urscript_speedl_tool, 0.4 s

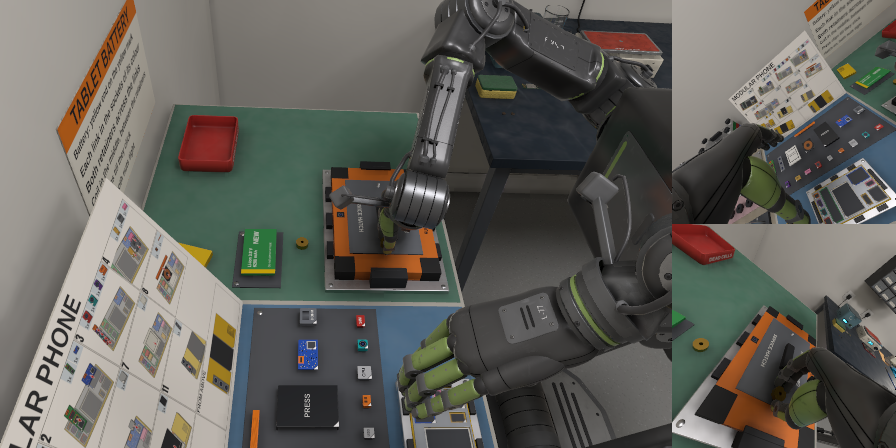R 132 668 601, 0 100 0, 7 0 100, 16, tips 15 29 125, 24 61 126, 6 59 126, -10 40 66, -21 39 60. L 159 463 245, 0 100 0, 100 0 3, 96, tips 15 12 123, 21 -106 124, 4 -106 125, -13 -107 122, -28 -104 102. Base. Camera 710, 5 73 69, 100 -7 0

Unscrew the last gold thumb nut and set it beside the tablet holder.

speedl(in_tool([0.001, 0.001, 0.000, -0.01, -0.02, -1.82]), a=5) # right
rq_move(255) # right
set_thumb([0.001, 0.026, -0.009]) # right
set_index([-0.003, -0.015, -0.006]) # right
set_middle([0.000, -0.016, -0.005]) # right
set_ring([0.000, 0.000, -0.013]) # right
set_little([0.003, 0.000, -0.011]) # right
speedl(in_tool([-0.001, 0.001, 0.000, 0.00, 0.00, 0.00]), a=5) # left
rq_move(0) # left
set_thumb([0.000, 0.000, 0.000]) # left
set_index([0.000, 0.000, 0.000]) # left
set_middle([0.000, 0.000, 0.000]) # left
set_ring([0.000, 0.000, 0.000]) # left
set_little([0.000, 0.000, 0.000]) # left
set_base([0.000, 0.000, 0.000])
